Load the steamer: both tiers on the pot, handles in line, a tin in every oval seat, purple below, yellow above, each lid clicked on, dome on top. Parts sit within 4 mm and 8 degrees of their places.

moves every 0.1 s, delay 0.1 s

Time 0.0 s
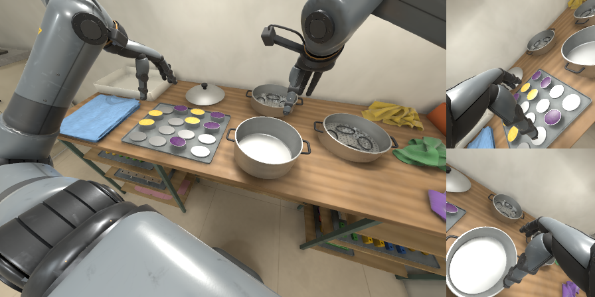C549 R543555347500600500549500587096t517487622i529606624m506607625r482607621e596522265 L445555365500600500451500413096t517513622i529394623m506393625r482393621e386567297

hold
B504500505
B514500518
L500500501 B527501536
R500502505 L500502504 B538502552
B545503562
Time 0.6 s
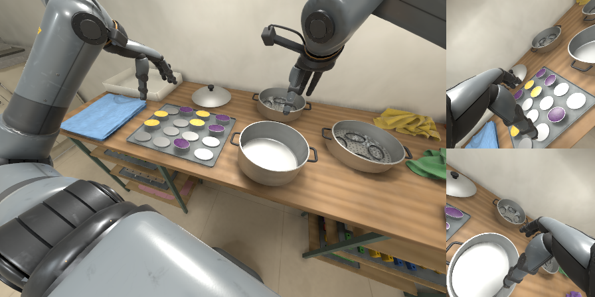C548 R543555347500600500549500587096t517487622i529606624m506607625r482607621e596522263 L445555366500600500451500413096t517513622i529394623m506393625r482393621e386567299

B548503565
L498500499 B547503562
B541502553
L500499498 B532501541
B520501525
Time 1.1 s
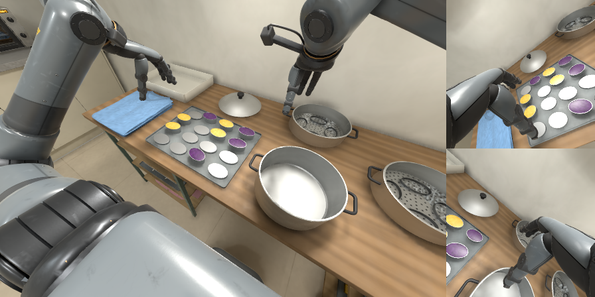C549 R543555347500600499549501587096t517487622i529606623m506607625r482607621e596522265 L445556365500600499451500413096t517513622i529394623m506393625r482393621e385567296

L500498498 B508500508
R500498495 L501498497 B502500492
B502500478
L502499499 B504500467
R504502502 B507500456
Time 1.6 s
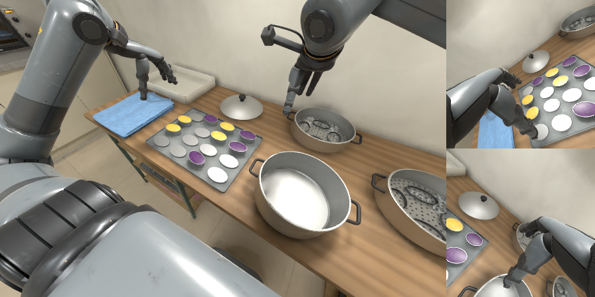C549 R543555347501600500549500587096t517487622i529606623m506607625r482607621e597522266 L445555366500600500451500413096t517513622i529394623m506393625r482393621e386567298

L502501502 B509500447
L502500501 B511500438
B512500431
R501499499 B512499425
L502500500 B512499422
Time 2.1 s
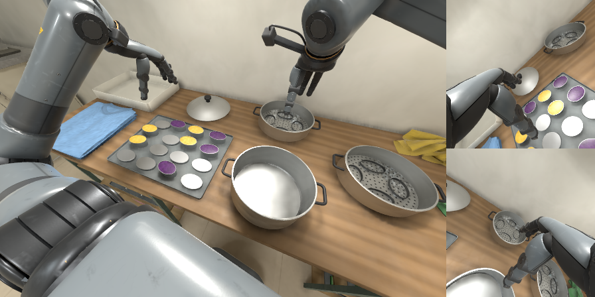C549 R543555346500600500549500587096t517487622i529606623m506607625r482607621e597522265 L445555366500600500451500413096t517513622i529394623m506393625r482393621e386567297

B513499421
B514499422
B513499425
B512499429
R500500499 B510499437
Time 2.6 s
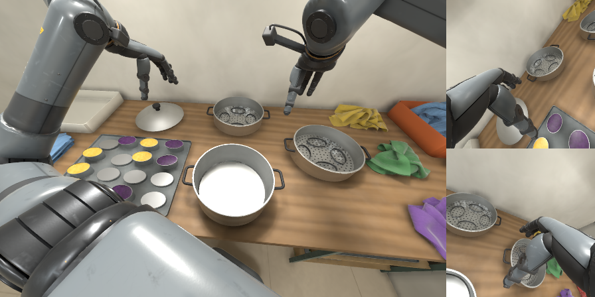C549 R543555346500600499549500587096t517487622i529606623m506607625r482607621e595522267 L446556366500600500451500413096t517513622i529394623m506393625r482393621e383566294

B509500445
L498499499 B508500455
L498500499 B506500466
R498500501 B504500478
L498500499 B502500491
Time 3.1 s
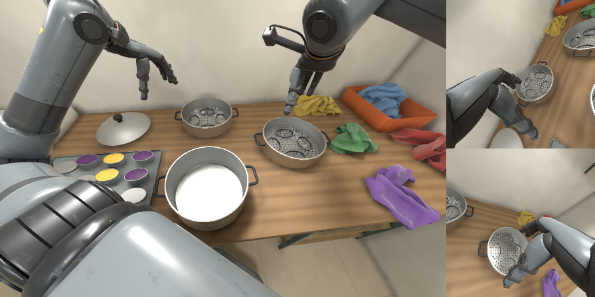C549 R543555347500600500549500587096t517487622i529606623m506607625r482607621e596522265 L445556366500600500451500413096t517513622i529394623m506393625r482393621e385567297

L497499499
hold
hold
R500500500
hold
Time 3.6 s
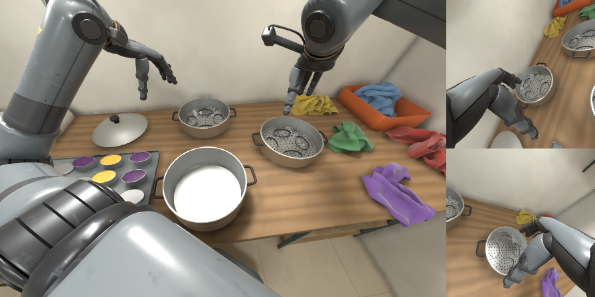C549 R543555347500600500549500587096t517487622i529606623m506607625r482607621e596522265 L445555366500600500451500413096t517513622i529394623m506393625r482393621e386567297

hold
hold
R510499496500501500500 L505502507501503500500t500496501i500504501m500504500r500505500
R522499493500502500500 L512505517502507499500t500491502i499509501m500510500r501510500
R535499489500503500500 L520509527502511498500t500489501i499511501m500512500r501512500
R545499485500503500500 L525512534503514498500t500488501i499512500m500512500r501512500
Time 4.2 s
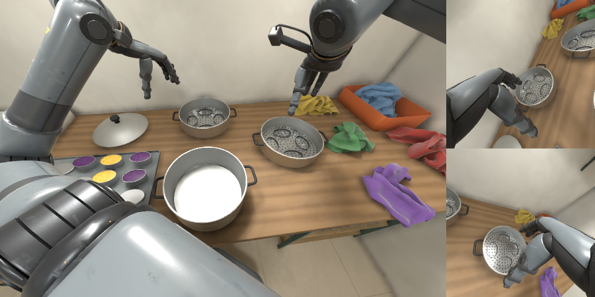C549 R547555345500600500550500587096t517487622i529606623m506607625r482607621e599522263 L448556369501600501447501415095t517509623i529399625m506397625r482398621e386566298

R550498483500504500500 L528513538504516497500t500488500i499512500m500512500r501512500
R551498481500504500500 L530514538504517496500t500488500i499512500m500512500r501512500
R550497480499504500500 L530514536504517496500t500489500i499512500m500512500r501512500
R550497479499504500500 L531514533504517496500t500489500i499512500m500512500r501512500
R549497478500505500500 L532514529504517495500t500490500i499512500m500512500r501512500
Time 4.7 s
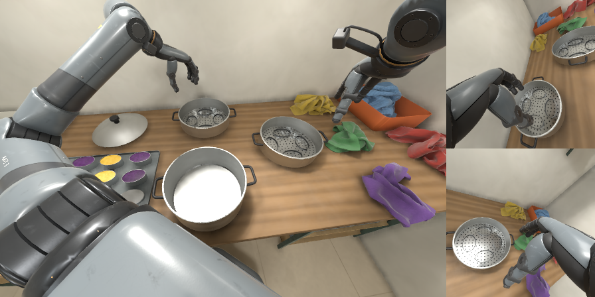C549 R573554336500600500556500583096t517487622i529606623m506607625r482607621e611525245 L463564389506600505425508435057t517491624i527417625m506416625r484417621e391556309

R548498476500505500500 L532514525503517495500t500491500i500505500m500505500r500505500
R547497473500505500500 L534514521503517495500t500493500i500504500m500505500r500505500
R546497471499505500500 L536514516503517495500t500497500m500503500r500502500
R544497468499505500500 L536515511503518495500t500501500m500501500
R541497465500505500500 L536515507502518495500t500494498i500505499m500502499
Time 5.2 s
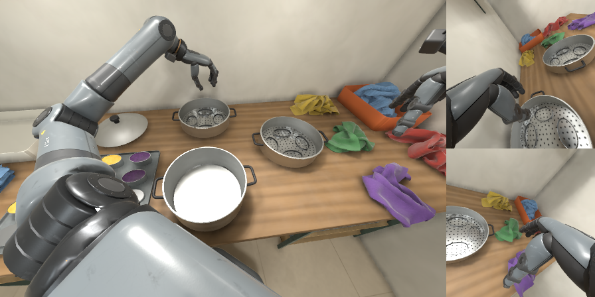C549 R599553322500600500563500577096t517487622i529606623m506607625r482607621e618526223 L481572402516599506409517462034t517479624i526428625m506428625r485428621e404560323

R538497462500505500500 L537514502502517495500t500498500i500501500m500501500
R536496460500506500500 L538514497502517495500m500501500
R532496457500506500500 L538514492501517495500
R528497454500505500500 L539514489500517495500t500501500i500499500
R524497452499505500500 L539515485500517495500
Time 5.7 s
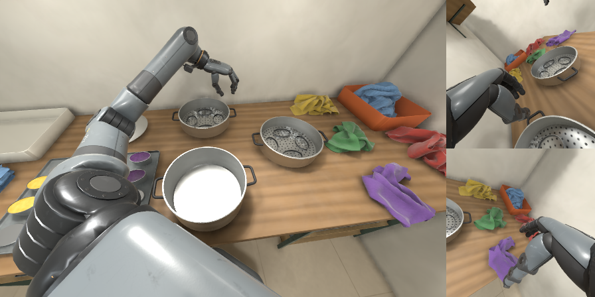C549 R620551301500600500571500571096t517487622i529606623m506607625r482607621e615525198 L502580402526597501404526495031t517477624i526430625m506429624r485429621e421568332

R521496450499506500500 L540516480500518496500
R517496449500506500500 L540516477500517496500
R515497448500506500500e465494457 L540515475499516495500e525508504
R512497449500505500500 L538515473499516495500
R510497452500505500500 L535514474499515496500
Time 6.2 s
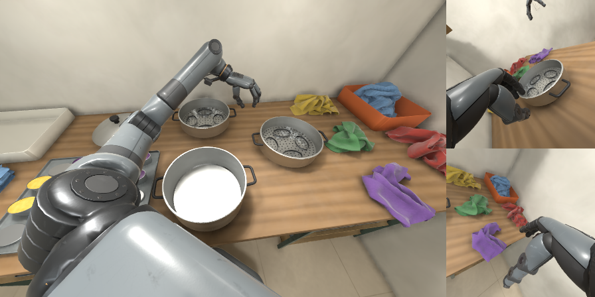C549 R632549271500600500579499562096t517487622i529606623m506607625r482607621e595520168 L526589389534594489411535528032t517478623i526429625m506429624r485429621e439575337

R507498462499504501500 L528511480499511497500
R504498475499502501500 L519508487499507499500
R502499488499501500500 L509504494499504499500
hold
L499500500500500500500
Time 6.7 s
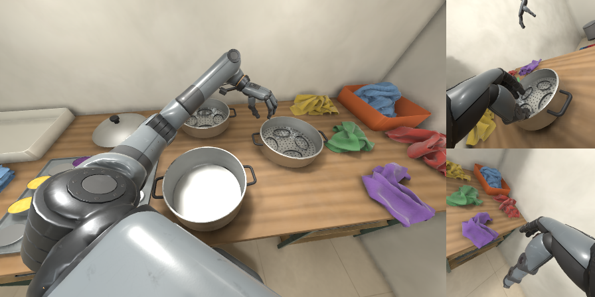C549 R635548257500600500581500558096t517487622i529606623m506607625r482607621e585520160 L537594381535592482418539541032t517478623i526429625m506429624r485429621e446576337

hold
L500501500
L500510498
L499519495
L499525494500499500500
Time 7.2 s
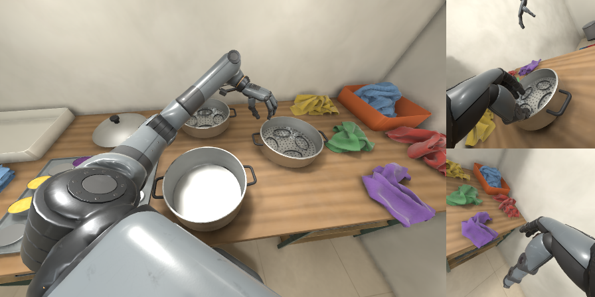C549 R635548257500600500581500558096t517487622i529606623m506607625r482607621e585520161 L537597380535592482418539541032t517478623i526429625m506429624r485429621e445579336

L500527495
L500527497
L500526499t500497500i500503500m500503500r500503500
L500524500t500495500i500505500m500505500r500505500
L500520500r500505500
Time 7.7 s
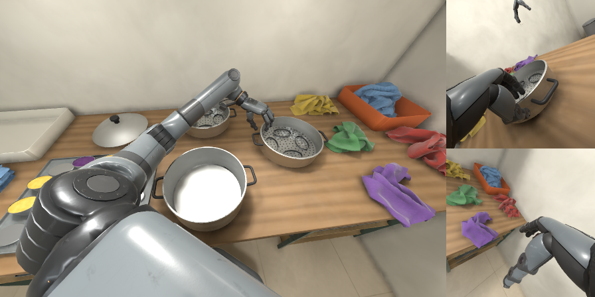C549 R635548257500600500581500558096t517487622i529606623m506607625r482607621e586520161 L537610378535592483417539540031t517477623i526430625m506429624r485429621e445584333

L500512500t500496500i500505500m500505500r500505500
Lt500496500i500505500m500505500r500505500
Li500505500m500505500r500505500
Lt500496500i500505500m500505500r500505500
Lt500496500i500505500m500505500r500505500
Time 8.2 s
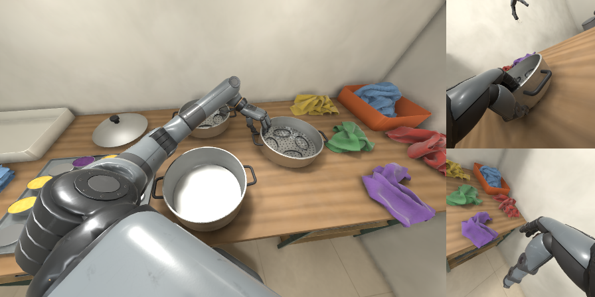C549 R635548257500600500581500558096t517487622i529606623m506607625r482607621e586520161 L537615378535592483417539540016t517470624i525438625m506438625r486438621e445585332

Lt500496500i500505500m500505500r500505500
Lt500496500i499505500m500505500r500505500
Lt500496500i499506500m500505500r500501500
Lt500496500i500501500m500505500
Lt500496500m500504500
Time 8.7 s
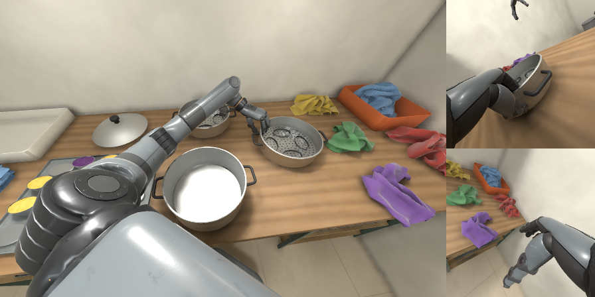C549 R635548257500600500581500558096t517487622i529606623m506607625r482607621e585520161 L537615378535592483417539541004t517465624i524444625m506445625r487443622e445585332

Lt500493498i499507498m500502499r500502499
Lt502478491i499516494m500505497r500504498
Lt505466481i498524488m500510493r500506498
Lt506462477i498525486m500511493
Lt506462478i498525487m500511494
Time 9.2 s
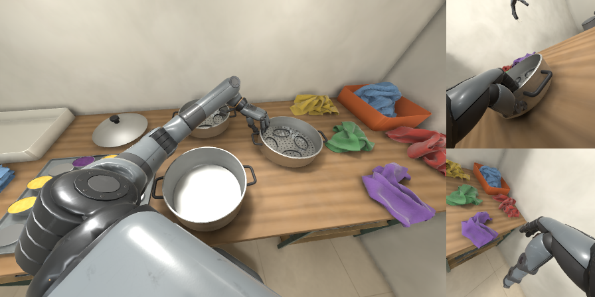C549 R635548257500600500581500558096t517487622i529606623m506607625r482607621e585520161 L537615378534592483417538540000t517461622i524447624m506449623r487444621e445585332

Lr500505498
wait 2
L500490500e497494503
L500480498500501499500
L504473491500505498500
L507473482499509498500
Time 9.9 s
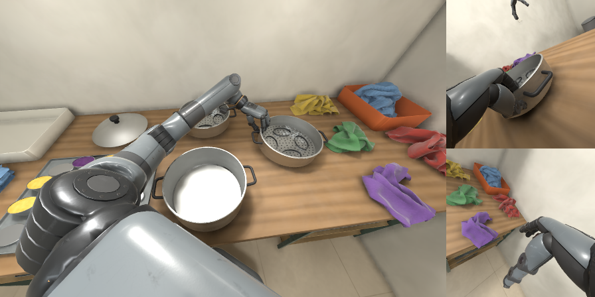C549 R635548257500600499581500558096t517487622i529606623m506607625r482607621e585520160 L537612378533593483417538541000t516461623i524448624m506449624r487444621e444583333

L510474475499512498500
L512476471499514498500
L513478470498515498500
L512479470498516498500
L512479469498516498500
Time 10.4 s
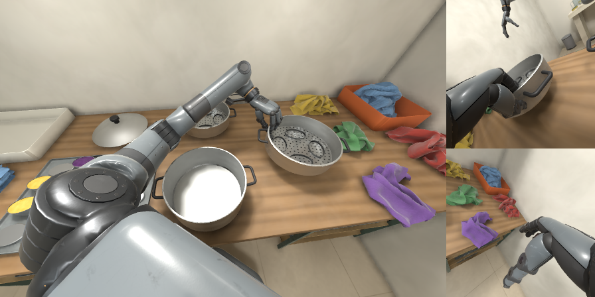C549 R635548257500600499581500558096t517487622i529606623m506607625r482607621e585520160 L542599365530592475428539558000t516461623i524448624m506449624r487444621e449580335

L513478469498515498500
L513478469498515498500
L513479470498515498500
L512479470498515499500
L512479471498515499500
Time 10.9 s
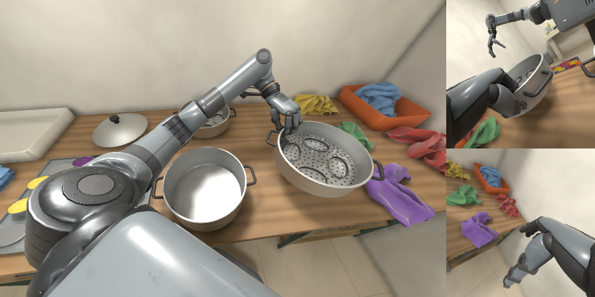C549 R635548257500600499581500558096t517487622i529606623m506607625r482607621e585520160 L550587346522591466451540577000t516461623i524448624m506449624r487444621e462576337

L510483476498512499500
L507488483498508499500
L503493492498504499500
L500497498497501498500t508462478i498524488r500506497
R499500500
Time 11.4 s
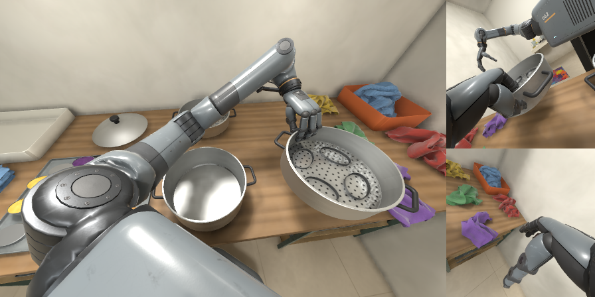C549 R635548257500600500581500558096t517487622i529606623m506607625r482607621e585520161 L554581337516591462464541584000t516461623i524448624m506449624r487444621e468573337

hold
hold
B498500506
L500498500498500499500 B496500516
L499498500 B493500529
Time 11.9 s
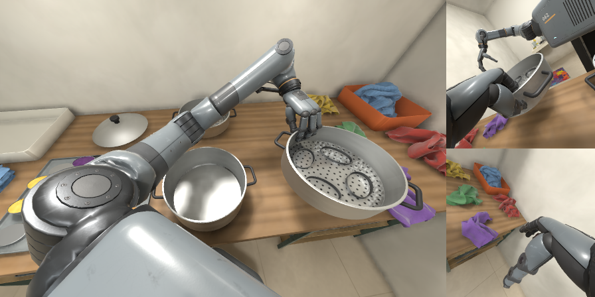C549 R635549257500600500581500558096t517487622i529606623m506607625r482607621e585520160 L554581337516591461464542583000t517461623i524448625m506449624r487444620e468574336

R498499501 B490500541
L497499501 B487499550
R498499500 B485499559
B483499565
R499499500 L499498499 B481499571
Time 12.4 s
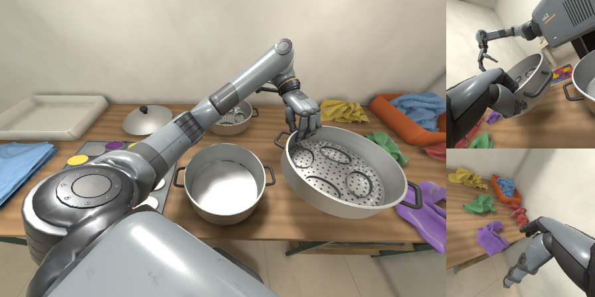C549 R634549257500600500581500558096t517487622i529606623m506607625r482607621e585520160 L554581337517590461464543583000t517461623i524448625m506449624r487444620e468574336

B480499576
B480498579
L498498500 B480498580
B479498578
L500498499498500500500 B480498575
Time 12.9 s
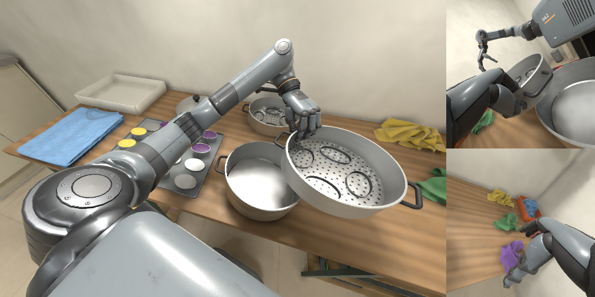C549 R634548257500600499581500558096t517487622i529606623m506607625r482607621e587520162 L553581337517590461464543583000t517461623i524448625m506449624r487444620e464574334

B481499570
B483499563
B485499556
B488499549
R500500499 B490499538
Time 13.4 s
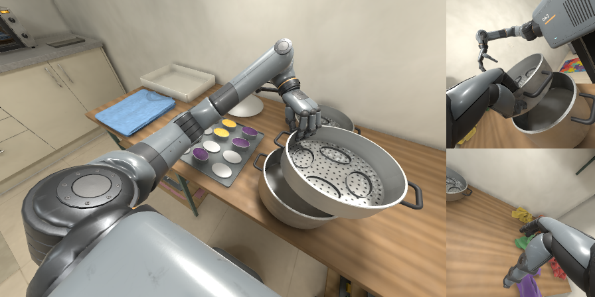C549 R634548257500600499581500558096t517487622i529606623m506607625r482607621e587520162 L554581337516590460464543583000t517461623i524448625m506449624r487444620e466574335

L501499500 B493499527
B496499516
R501500498 L502499499
hold
hold
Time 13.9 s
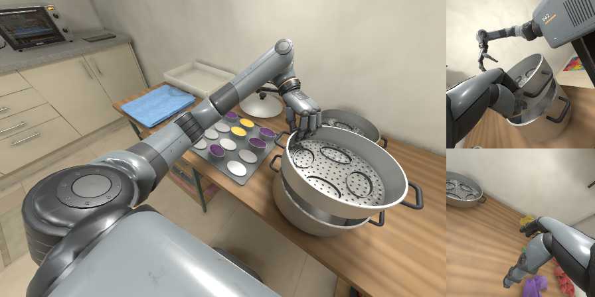C549 R635548257500600499582500558096t517487622i529606623m506607625r482607621e586520161 L554581337516590460464543583000t517461623i524448625m506449624r487444620e468574336

hold
hold
L500505497500498500500 B500500500
L502511494502497501500
L502515493502497501500
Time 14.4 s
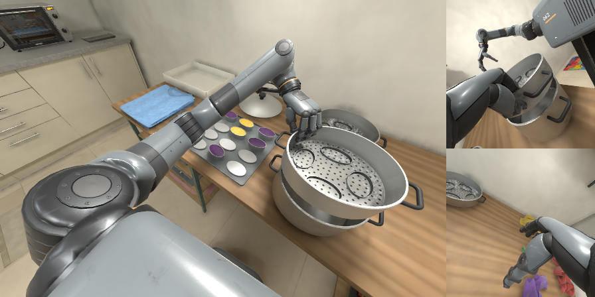C549 R635548257500600500581500558096t517487622i529606623m506607625r482607621e585520160 L554582336516591461463542583000t517461623i524448625m506449624r487444620e468574336

L502514494501498500500
L500512497
L500509499499499499500
L500508500
L499506500
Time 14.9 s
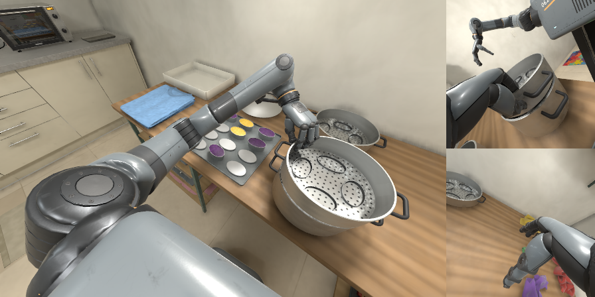C549 R634548257500600500581500558096t517487622i529606623m506607625r482607621e585520160 L555590334516593466459538583000t517461623i524448625m506449624r487444620e465579335

L499503500
hold
hold
hold
L500501500500500500500t504479492i499513495m500505498r500502499
Lt500501500i500501500m500501500r500501500
